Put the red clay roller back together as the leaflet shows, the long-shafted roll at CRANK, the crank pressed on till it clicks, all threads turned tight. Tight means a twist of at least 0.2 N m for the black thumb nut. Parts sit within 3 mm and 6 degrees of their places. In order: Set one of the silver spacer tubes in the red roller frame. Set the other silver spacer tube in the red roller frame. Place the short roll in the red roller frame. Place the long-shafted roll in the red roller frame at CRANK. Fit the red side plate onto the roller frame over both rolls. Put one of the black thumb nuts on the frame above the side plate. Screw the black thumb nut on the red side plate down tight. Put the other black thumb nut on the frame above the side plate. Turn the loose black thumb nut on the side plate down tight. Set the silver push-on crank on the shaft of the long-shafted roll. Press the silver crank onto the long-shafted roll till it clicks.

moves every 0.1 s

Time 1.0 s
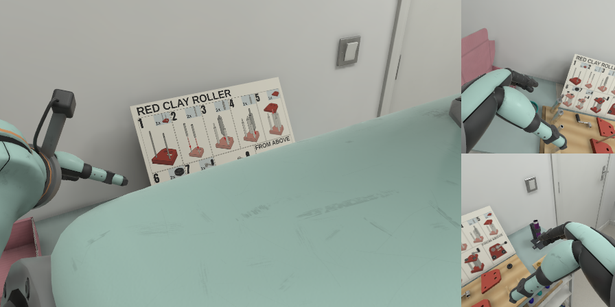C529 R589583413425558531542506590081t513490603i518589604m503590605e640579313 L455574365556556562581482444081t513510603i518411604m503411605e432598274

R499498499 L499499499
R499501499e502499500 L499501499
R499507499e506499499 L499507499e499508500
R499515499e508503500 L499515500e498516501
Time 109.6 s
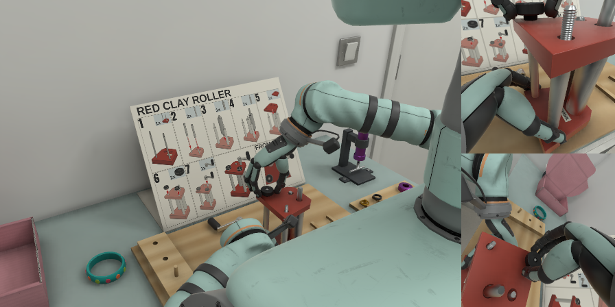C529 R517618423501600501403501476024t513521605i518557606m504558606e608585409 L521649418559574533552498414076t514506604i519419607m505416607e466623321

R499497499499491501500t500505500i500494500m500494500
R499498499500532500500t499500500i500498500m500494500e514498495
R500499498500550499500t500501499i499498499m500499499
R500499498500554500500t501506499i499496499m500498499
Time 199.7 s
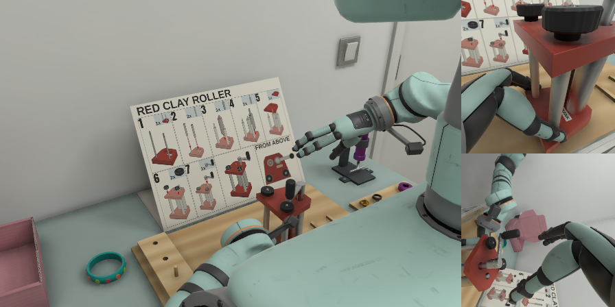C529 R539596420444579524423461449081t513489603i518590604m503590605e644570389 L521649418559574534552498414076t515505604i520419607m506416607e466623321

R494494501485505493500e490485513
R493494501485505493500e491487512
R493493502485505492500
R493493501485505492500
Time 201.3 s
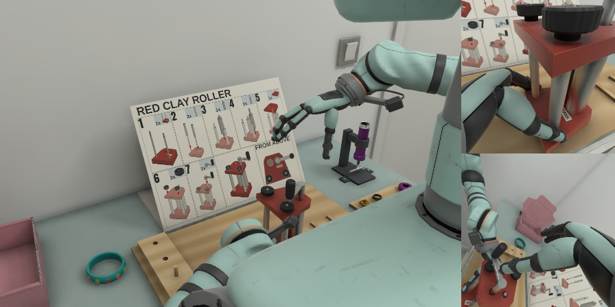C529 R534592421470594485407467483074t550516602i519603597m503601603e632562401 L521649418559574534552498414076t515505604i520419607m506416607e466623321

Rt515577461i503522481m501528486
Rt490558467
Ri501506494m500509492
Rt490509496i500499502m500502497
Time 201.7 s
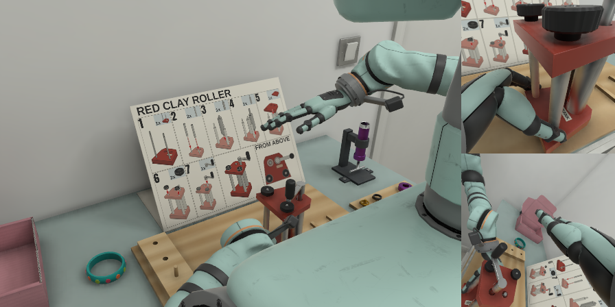C529 R534592421470594485407467483027t553583565i522620582m504625590e632562401 L521649418559574534552498414076t515505604i520419607m506416607e466623321

Rt495497504i495481517m499482511
Rt493484509i492454526m499443514
Rt484472509i493432520m501418487
Rt475464501i497441508m502433464
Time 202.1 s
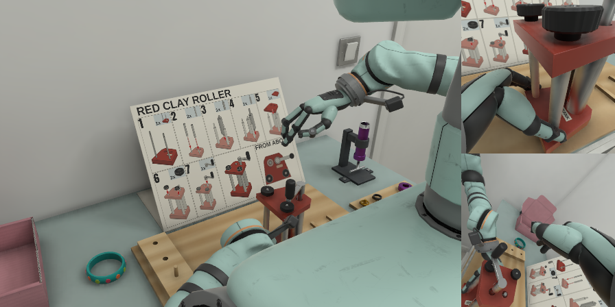C529 R534592421470594485407467483000t540565574i514567608m503553595e632562401 L521649418559574534552498414076t515505604i520419607m506416607e466623321

Rt475468494i500465499m503467463
Rt484479495i500487498
Rt491489496i500496499m500498494
Rt496496499i500497499m500500495
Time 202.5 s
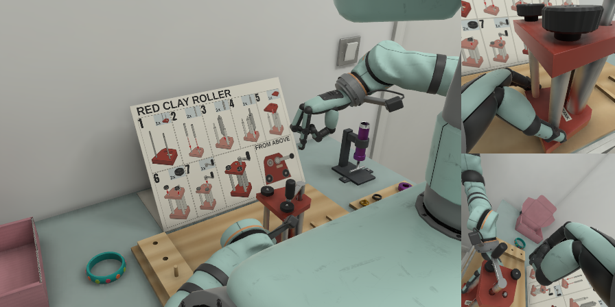C529 R534592421470594485407467483000t520539569i514544606m505536566e632562401 L521649418559574534552498414076t515505604i520419607m506416607e466623321

R499504499t498499499i500497499
R499514499t498499499i500497499
R500523499t499499499
R500528499
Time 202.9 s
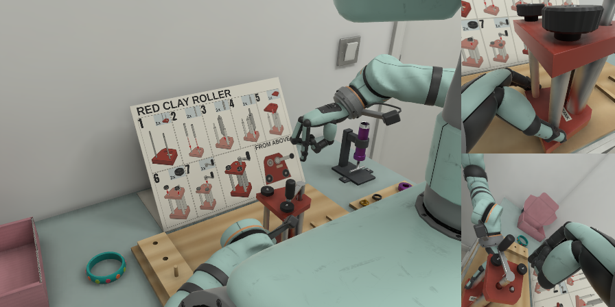C529 R534600421470594485407467483000t518537568i515540604m505537562e632565400 L521649418559574534552498414076t515505604i520419607m506416607e466623321

R499528498
R500524498e500509499
R500518499
R500512499
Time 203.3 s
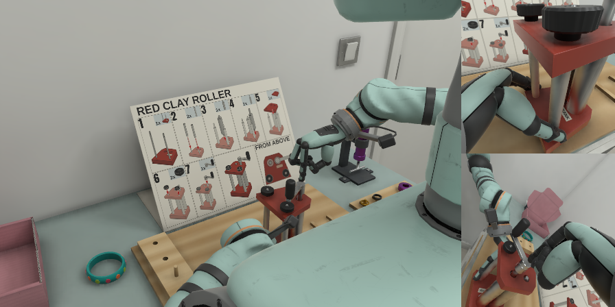C529 R534610421470594485407467483000t518537567i515539604m505537562e632570400 L521649418559574534552498414076t515505604i520419607m506416607e466623321

R499509499
R499508499
R500510499i500502501
hold
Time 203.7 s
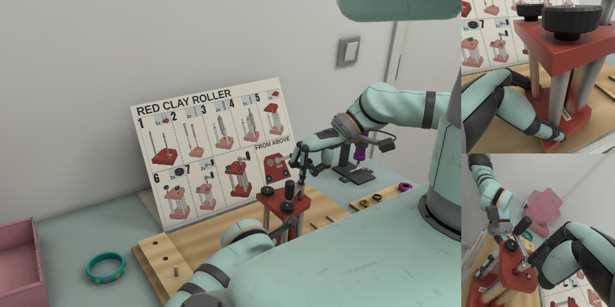C529 R534611421469594485407466483000t518537567i514540605m505537562e632572400 L521649418559574534552498414076t515505604i520418607m506415607e466623321

R499503499
R499493499
R498480499i500499500
R499469499
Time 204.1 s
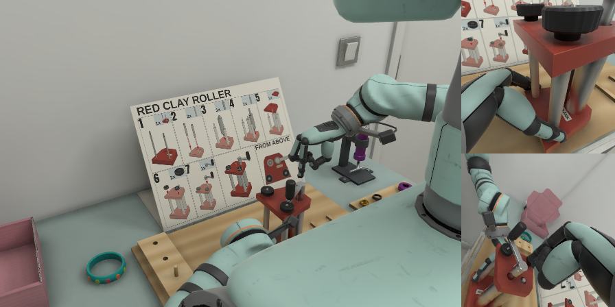C529 R533605421470594485407467483000t518537567i515541605m505537562e632570400 L521649418559574534552498414076t515505604i520419607m505415607e466623321

R500468498
R499473498
R499482499
hold
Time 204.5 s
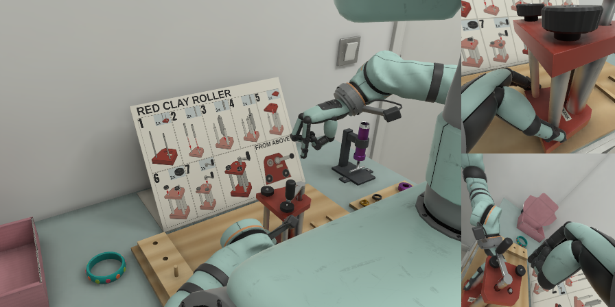C529 R534596421470594485407468483000t518537567i515539604m505537562e632564401 L521649418559574534552498414076t515505604i520418607m505415607e466623321

R500497499
hold
hold
R489500494
R479502488
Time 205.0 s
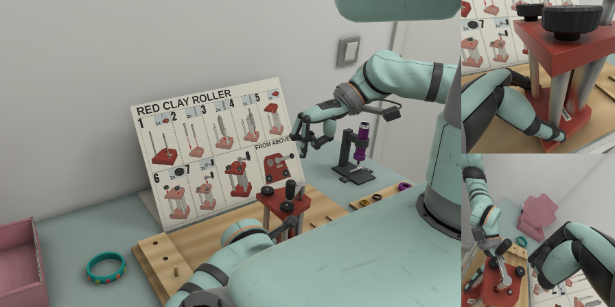C529 R532596420470594485407467483000t518537567i515539604m505537562e631565401 L521649418559574534552498414076t515505604i520418607m505415607e466623321

R473505484
R472507483
R481513488
R493518494e498508501
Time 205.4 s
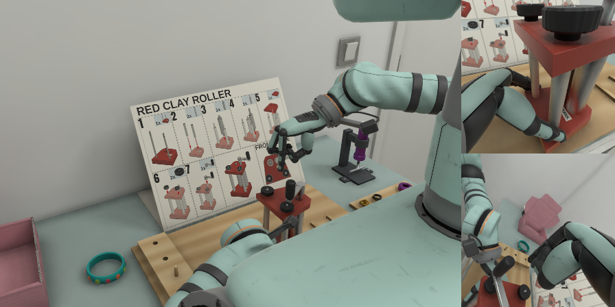C529 R522600413470594485407468483000t518537567i515539604m505537562e625569405 L521649418559574534552498414076t515505604i520419607m505415607e466623321

R501515496
R504508495
R505503493
R506500491
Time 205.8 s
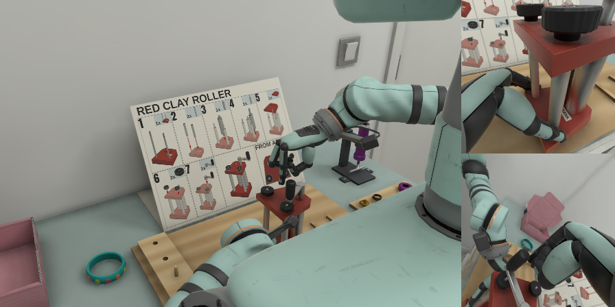C529 R523605411470594485407467483000t518537567i515539604m505537562e627570404 L521649418559574534552498414076t515505604i520418607m505415607e466623321

R508498490
R512498489
R515499490
R516499492
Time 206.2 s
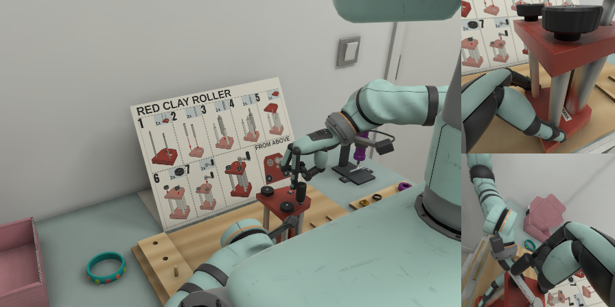C529 R529605407470594485407467483000t518537567i515539604m505537562e632567400 L521649418559574534552498414076t515505604i520418607m505415607e466623321

R514499495
R511499497
R509499498
R508499499
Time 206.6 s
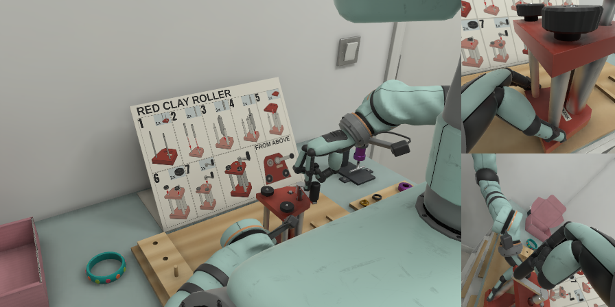C529 R534605406470594485407467483000t518537567i515539604m505537562e637564396 L521649418559574534552498414076t515505604i520418607m505415607e466623321

R506499499
R505499500
R505498500
R504498500
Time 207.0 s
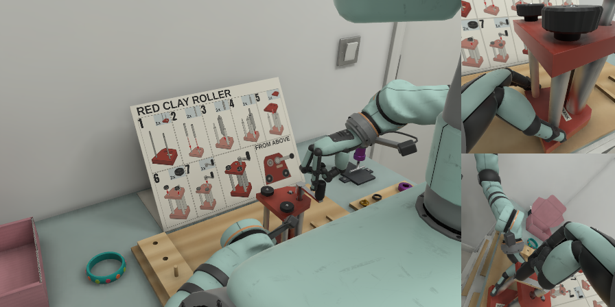C529 R537605407470594485407467483000t518537567i515539604m505537562e639563395 L521649418559574534552498414076t515505604i520418607m505415607e466623321

R502499499
hold
R496496498
R493493498
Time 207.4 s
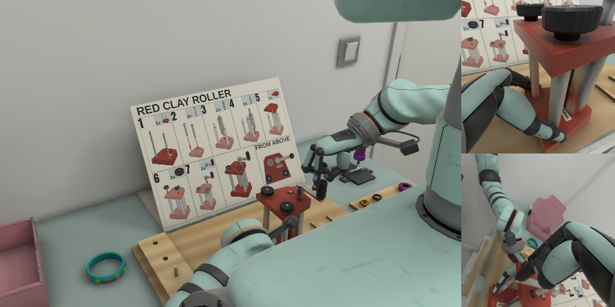C529 R537605407470594485407467483000t518537567i515539604m505537562e639563395 L521649418559574534552498414076t515505604i520418607m505415607e466623321

R494487498
R497481499
R499482499
R500485499
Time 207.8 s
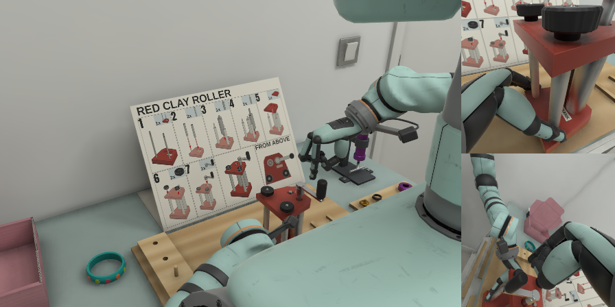C529 R536598407470594485407468483000t518537567i515539604m505537562e638560395 L521649418559574534552498414076t515505604i520418607m505415607e466623321

R500491499
hold
R499499499
hold
R499497499 Lt496466500i499514502m500514500
